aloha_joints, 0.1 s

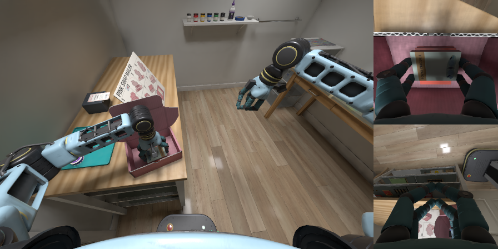R joints 96 57 -85 97 99 -86 -141, 522 -236 200, 14 21 -97, -99 0 -14, 0, tips 19 -7 130, 19 6 130, -19 6 130, -19 -7 130. L joints 54 45 -67 117 66 -98 0, 401 145 34, 0 0 -100, -41 91 0, 84, tips 19 50 131, 19 -50 132, -19 -50 132, -19 50 132. Torso joints 714. Base. Head 0 50. Camera 131 0 549, 64 0 -77, 0 -100 0
[0.947, 0.778, -1.170, 2.040, 1.154, -1.705, 0.001, 0.75, 0.019, 0.050, 0.131, 0.019, -0.050, 0.132, -0.019, -0.050, 0.132, -0.019, 0.050, 0.132, 1.679, 0.999, -1.488, 1.685, 1.720, -1.495, -2.458, 0.00, 0.019, -0.007, 0.130, 0.019, 0.006, 0.130, -0.019, 0.006, 0.130, -0.019, -0.007, 0.130, 0.714, 0.000, 0.000, 0.000, -0.001, 0.871]

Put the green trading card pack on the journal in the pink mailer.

[0.942, 0.782, -1.172, 2.041, 1.149, -1.698, 0.000, 0.77, 0.019, 0.052, 0.131, 0.019, -0.053, 0.132, -0.019, -0.052, 0.132, -0.019, 0.052, 0.132, 1.679, 0.999, -1.488, 1.686, 1.720, -1.496, -2.457, 0.00, 0.019, -0.006, 0.129, 0.019, 0.003, 0.129, -0.019, 0.003, 0.129, -0.019, -0.004, 0.129, 0.714, 0.000, 0.000, 0.000, -0.002, 0.871]
